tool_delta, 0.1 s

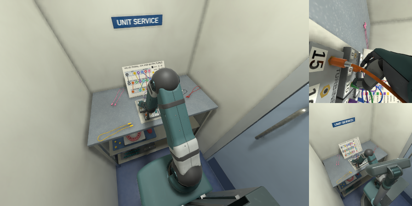R -77 692 618, 28 74 61, -89 -3 45, 10, tips 17 29 107, 17 65 108, 6 43 74. Base. Head -19 47. Camera 740, 0 73 68, 100 0 0

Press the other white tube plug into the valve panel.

R501500505500500500501t500500500i500500500m500500500 B500500500
